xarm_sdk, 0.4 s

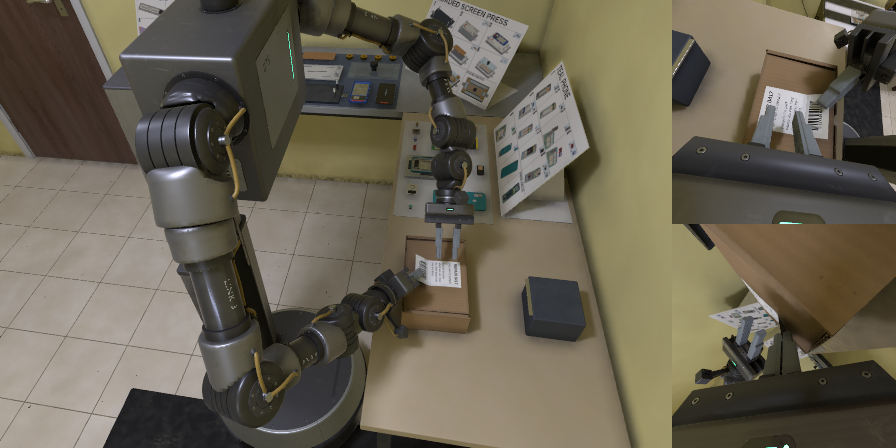R 412 -32 88, 53 78 -34, -53 -1 -85, 0. L 478 19 114, 3 -71 -71, -100 -2 -3, 26. Base. Camera 376 -703 981, -15 67 -73, 99 16 -5
right.set_servo_cartesian([411.7, -31.6, 88.1, -111.8, 23.9, -43.3])
right.set_gripper_position(3)
left.set_servo_cartesian([478.4, 19.5, 113.6, -177.4, -44.9, -90.9])
left.set_gripper_position(200)
base.move(0.0, 0.0, 0.0)

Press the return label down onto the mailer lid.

right.set_servo_cartesian([410.1, -31.4, 84.8, -111.9, 23.9, -43.3])
right.set_gripper_position(4)
left.set_servo_cartesian([477.8, -2.3, 90.7, -177.3, -44.9, -90.8])
base.move(0.1, 0.0, 0.0)
